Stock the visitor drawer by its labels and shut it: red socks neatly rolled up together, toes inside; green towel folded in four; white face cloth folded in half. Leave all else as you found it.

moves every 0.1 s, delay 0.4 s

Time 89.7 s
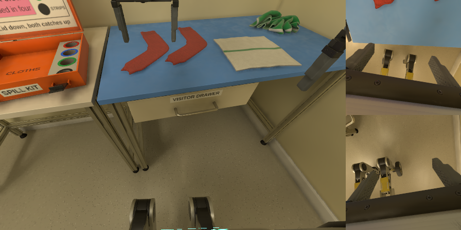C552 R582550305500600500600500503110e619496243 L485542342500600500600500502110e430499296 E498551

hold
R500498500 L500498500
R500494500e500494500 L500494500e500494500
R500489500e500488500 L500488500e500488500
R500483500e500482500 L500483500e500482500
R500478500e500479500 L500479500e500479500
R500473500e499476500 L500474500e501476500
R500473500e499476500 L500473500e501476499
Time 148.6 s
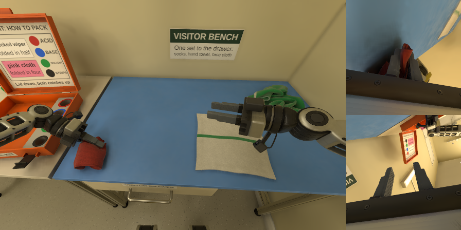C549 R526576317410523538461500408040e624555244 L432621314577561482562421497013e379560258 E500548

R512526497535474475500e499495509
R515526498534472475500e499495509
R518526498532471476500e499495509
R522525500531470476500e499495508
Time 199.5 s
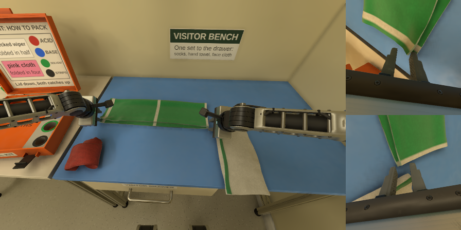C549 R541619338489584553514448584026e608552279 L414619353485585551504553415026e382545273 E500548

R478480511490514506504e480491523 L513470474505514486503
R475489510493515506500e478497522 L517471473506513487500
R472497509496517506505 L523474471507511488511
R470502509498518506500 L532481470509509490500
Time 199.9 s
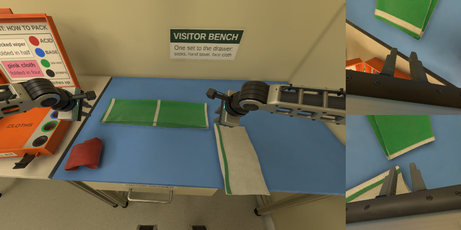C549 R543606340489589544525459588026e610544278 L412605347499585552500552415026e375539262 E500548

R469503509499518505503 L537487471510506493500
R469504508499518505500 L526494481507503496500
R469504508499519506504 L510498493
R469504509500519506500
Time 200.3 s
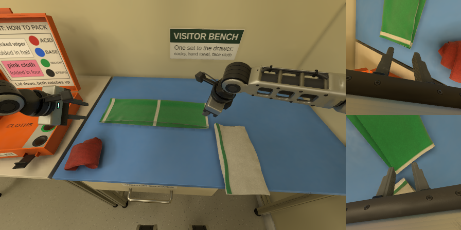C549 R531602344490592538548471583033e601543287 L420593335524578558496561421038e370535245 E500548

R468504509500518505503
R469503508499518505500
R469503508499518506503e467504510
R469504508499518506500
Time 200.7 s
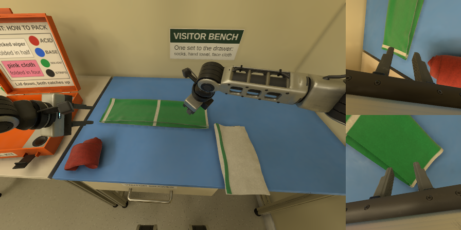C549 R518604348493592539571477567040e589547295 L429591328530571563496567426038e369534239 E500548

R468504508499518506503
R468504507499518506500
R469503508500518505504
R469503508500518505500
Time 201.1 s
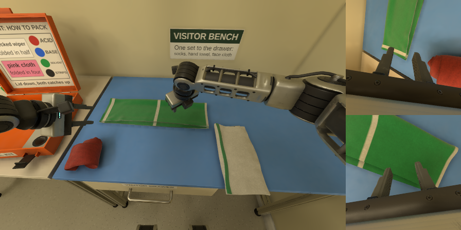C549 R505605352497592539588484545046e574550300 L429591328530572563496567426038e369534239 E500548

R469504508499518506503
R469504507499518506500
R471503507500517505500
R481501504500510503500
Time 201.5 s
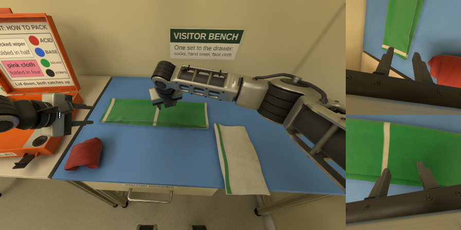C549 R491607355500592539598492520053e558552302 L429591328530572563496567426038e369534239 E500548

hold
hold
hold
R501516507502500500500
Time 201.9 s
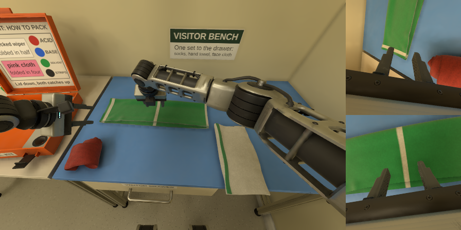C549 R479608358503593537600499495056e541553301 L429591328530572563496567426038e369534239 E500548

R501532512503500500500
R502536512 L500500500
R501529509502500500500e489508493
R500521505e492505494
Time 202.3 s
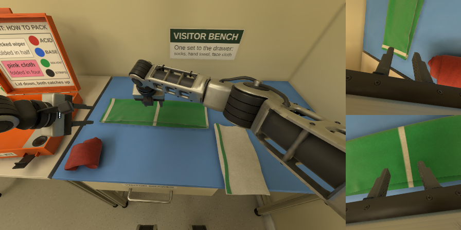C549 R479610360502593538600500494056e538554300 L429591328530571563496567426038e369534239 E500548

R500515502501500500486e495504496
R500509500
R501507500500500500490
R501508500499500500490
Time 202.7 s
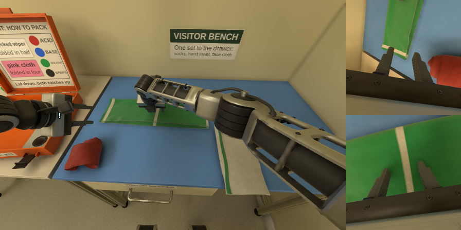C549 R479623363503592540600500494056e533558297 L429591328530572563496567426038e369534239 E500548

R502508500499500500490
R502507499499500500490
R502507499499500500490
R502508499499500500490
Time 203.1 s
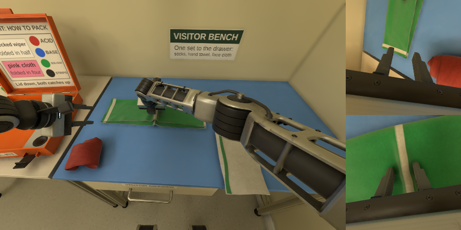C549 R479624364502591541600500494033e532559297 L429591328530571563496567426038e369534239 E500548

R502508499499500500490
R502507499499501499492
R502507499498501499494
R501506499498500500495
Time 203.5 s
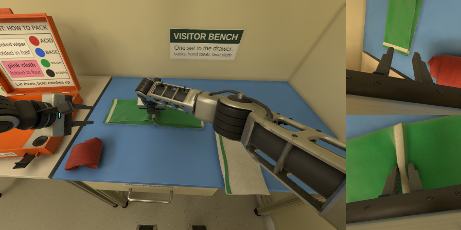C549 R479624364501591542600501495015e533559297 L429591328530571563496567426038e369534239 E500548

R502506499499500500495
hold
hold
hold
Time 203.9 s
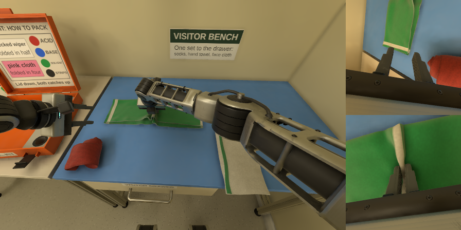C549 R479624364502591541600500494009e532559297 L429591328530571563496567426038e369534239 E500548

R502484498
R502461498
R501446499
R501445497
R502446497499498500500e510473510
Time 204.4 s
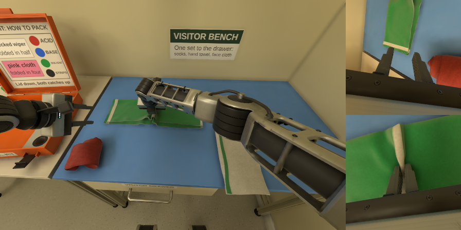C549 R479624364502591541600501494008e533559297 L429591328530571563496567426038e369534239 E500548

R503447497498496500500
R504449496497494499500
R505451494495491499500
R506452494493488499500
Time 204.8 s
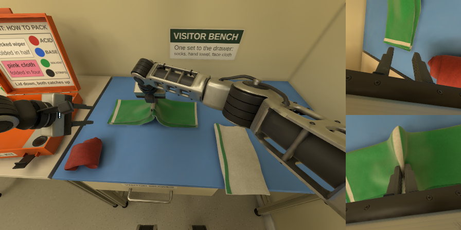C549 R479605363502591541600500494008e539551301 L429591328530571563496567426038e369534239 E500548

R507454493493485499500
R509460492494483498500
R511466491495482498500
R513474490496482498500e514484502
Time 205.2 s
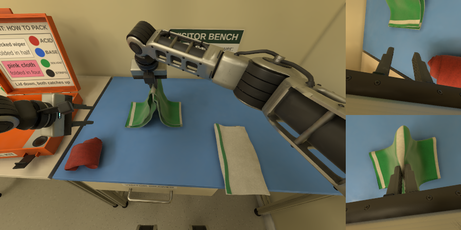C549 R481580360498594535600500505007e544538304 L429591328530571563496567426038e369534239 E500548

R515481489498482497500
R516489489500482497500
R517495489501482497500
R518498488501482498500
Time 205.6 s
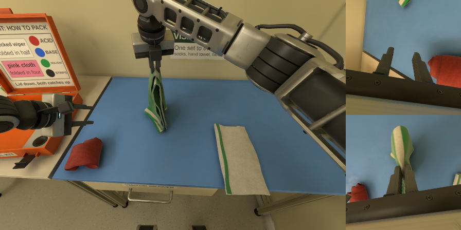C549 R485564357493596526596499529007e548531305 L429591328530572563496567426038e369534239 E500548

R519498488501482498500
R519498488502481497500
R519498488502481497500
R519499488502482497500
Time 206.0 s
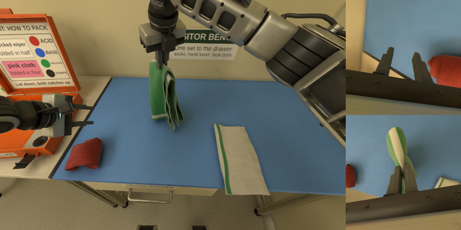C549 R491560353491596525586496550007e556530305 L429591328530571563496567426038e369534239 E500548

R519499488502482497500
R518498488502481497500
R518498488502481498500
R518498488502482498500
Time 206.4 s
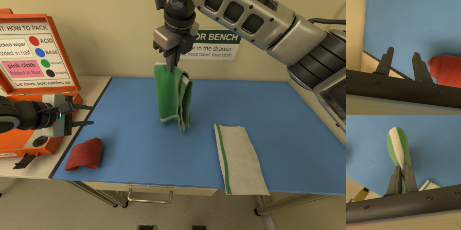C549 R499559347487596524569491571007e567532304 L429591328530572563496567426038e369534239 E500548

R519498488502482497500
R519498488502481497500
R519499488502481497500
R519499488502482497500
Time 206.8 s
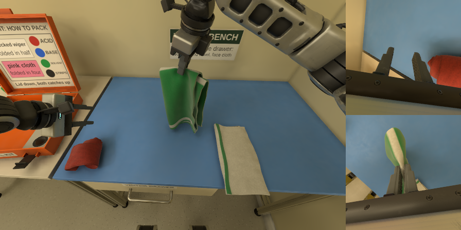C549 R507559342484596524547486587007e576534302 L429591328530571563496567426038e369534239 E500548

R517498489502483498500e518498491
R510498493501489499500
R504499497
hold
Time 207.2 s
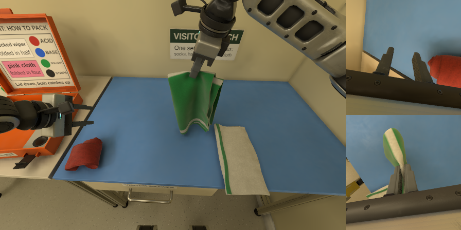C549 R515558337482596523522482596007e585535298 L429591328530571563496567426038e369534239 E500548

hold
hold
hold
hold
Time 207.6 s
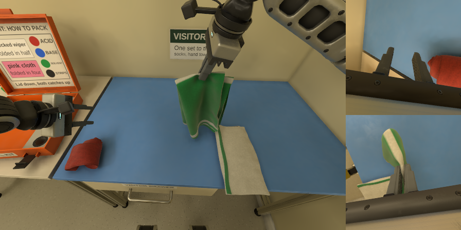C549 R520557334480596521506480598007e591535295 L429591328530571563496567426038e369534239 E500548

hold
hold
hold
B496500500
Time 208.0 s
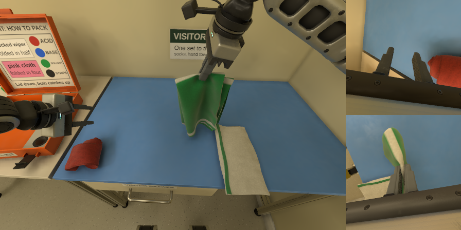C549 R520557334480596521506480598007e591535295 L429591328530572563496567426038e369534239 E500548

B488500500
B477500500
R500499498501499499500 B465500500
B455500500
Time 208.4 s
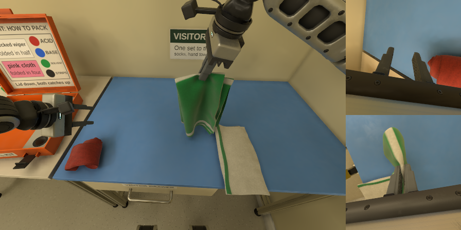C549 R520557334480596521506480598007e591535295 L429591328530572563496567426038e369534239 E500548

B447500501
B441500501
B437500501
B434500500
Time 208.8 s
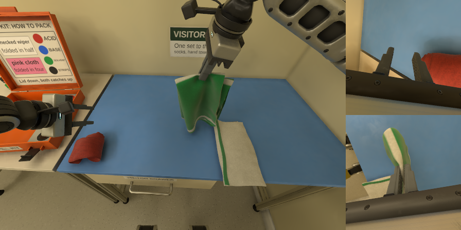C549 R520558334480596521506480598007e591534295 L429591328530572563496567426038e369534238 E500548

B432500500
B432500500
B435500501
B440500501
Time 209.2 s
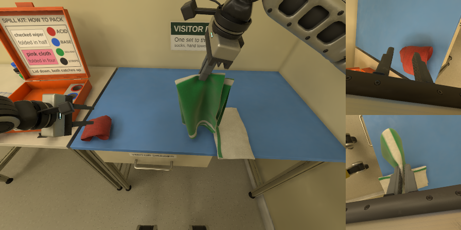C549 R520558334481596521506479598007e591534295 L429591328530572563496567426038e369534239 E500548

B447500500
B455500500
B464500500
B474500500
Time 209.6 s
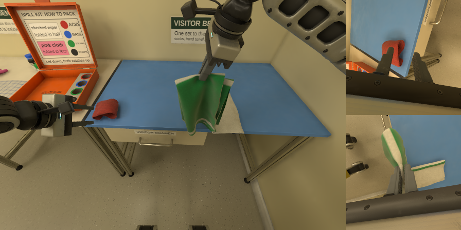C549 R520557334481596522506479598007e591534293 L429591328530571563496567426038e369534236 E500548

B485500500
hold
hold
hold
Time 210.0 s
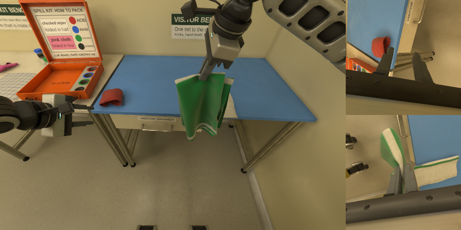C549 R520557334481596522506479598007e591535296 L429591328530571563496567426038e369534239 E500548

hold
hold
hold
L511516507501500500500
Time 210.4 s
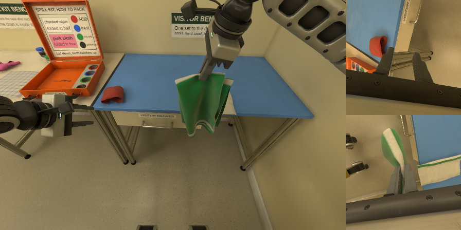C549 R520558334481596522506479598007e591534295 L429591328530572563496567426038e369534239 E500548

L523532514
L529540518501500500500
L528538518502500500500
L528538517
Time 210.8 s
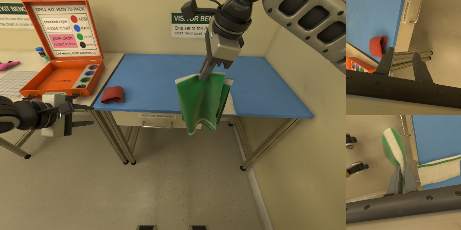C549 R520557334481596522506479598007e591534295 L429592328529571564496567426038e369535241 E500548

L527538517502500500500
L527538517
L527538517502500500500
L528538517
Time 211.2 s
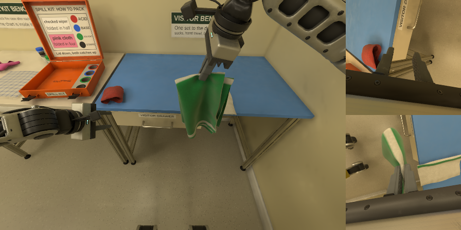C549 R520558334481596522506479598007e591534295 L440606335530570565496569427038e373541255 E500548

L528538517502500500500
L527538517
L525536516501500500500
L516522510501500500500
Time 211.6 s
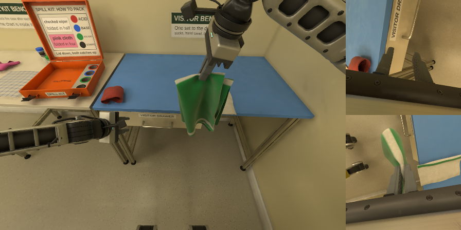C549 R520557334481596522506479598007e591534295 L453624343530568567496571429038e385558270 E500548

L505508503
hold
hold
hold
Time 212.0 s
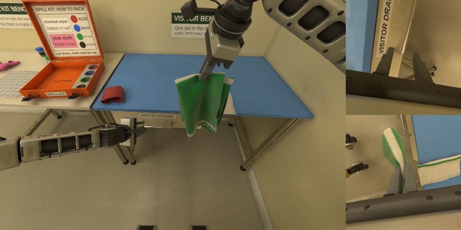C549 R520558334481596522506479598007e591534295 L464640350530567567496572430038e396569276 E500548

hold
L500499501
L500499502
hold
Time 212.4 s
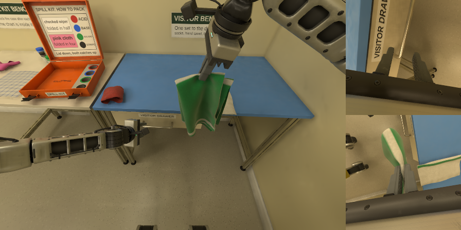C549 R520557334481596522506479598007e591534295 L465641350530567568496572431038e396569276 E500548

hold
hold
hold
hold
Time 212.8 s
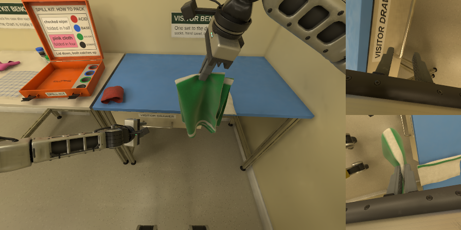C549 R520558334481596521506479598007e591534295 L465640351530567568496572431038e396569276 E500548

hold
hold
L504511511e511503509
L509521521
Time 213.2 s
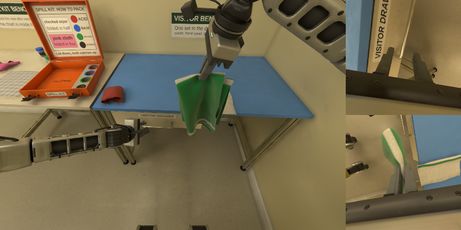C549 R520558334481596522506479598007e591534295 L465640350530567568496572431038e396569276 E500548

L511523524
L509520519
L506515515
L505512512500500500482
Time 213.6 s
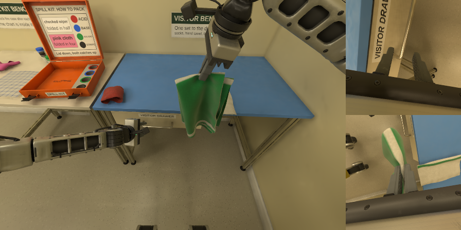C549 R520557334481596522506479598007e591534296 L466643354530567568496572431038e401571280 E500548

L503507507
L501503502500500500467
hold
hold
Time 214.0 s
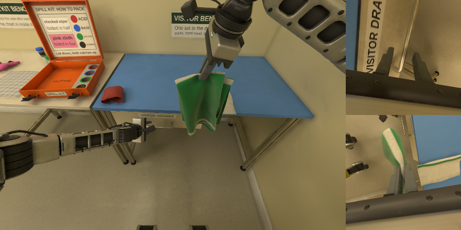C549 R520557334481596522506479598007e591534295 L469651361530567568496572431038e410575283 E500548

hold
hold
hold
hold
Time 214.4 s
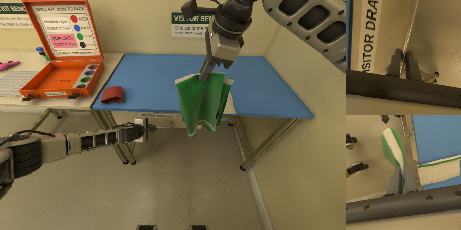C549 R520557334481596522506479598007e591534295 L470653362531567568496572431011e411575283 E500548

L499499490499500501500
L498499477497500501500
L498499464495500501500
L497499459494500501500
